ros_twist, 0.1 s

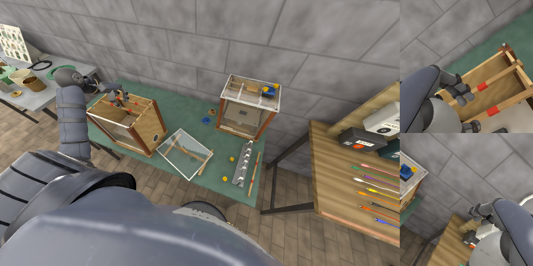R 496 -356 1382, 0 0 -100, 100 0 0, 96, tips 15 -12 123, 21 106 124, 4 106 125, -13 107 122, -28 104 102. L 437 555 1064, 1 -2 -100, -100 -4 -1, 28, tips 15 -25 125, 24 -68 126, 7 -68 126, -10 -41 65, -22 -39 59. Base. Head 21 56. Camera 116 25 1527, 52 20 -83, 36 -93 0

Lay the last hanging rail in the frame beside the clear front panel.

right_twist: {linear: {x: 0.000, y: 0.000, z: 0.000}, angular: {x: 0.00, y: 0.00, z: 0.00}}
right_gripper: {position: 0.096}
right_thumb: {thumb_x: 0.000, thumb_y: 0.000, thumb_z: 0.000}
right_index: {index_x: 0.000, index_y: 0.000, index_z: 0.000}
right_middle: {middle_x: 0.000, middle_y: 0.000, middle_z: 0.000}
right_ring: {ring_x: 0.000, ring_y: 0.000, ring_z: 0.000}
right_little: {little_x: 0.000, little_y: 0.000, little_z: 0.000}
left_twist: {linear: {x: -0.001, y: -0.038, z: -0.003}, angular: {x: 0.00, y: 0.00, z: 0.00}}
left_gripper: {position: 0.031}
left_thumb: {thumb_x: 0.000, thumb_y: 0.036, thumb_z: 0.000}
left_index: {index_x: -0.003, index_y: -0.036, index_z: 0.006}
left_middle: {middle_x: 0.000, middle_y: -0.040, middle_z: 0.000}
left_ring: {ring_x: 0.000, ring_y: 0.000, ring_z: 0.000}
left_little: {little_x: 0.000, little_y: 0.000, little_z: 0.000}
cmd_vel: {linear: {x: 0.000, y: 0.000}, angular: {z: 0.00}}
head: {pan: 0.00, tilt: 0.00}
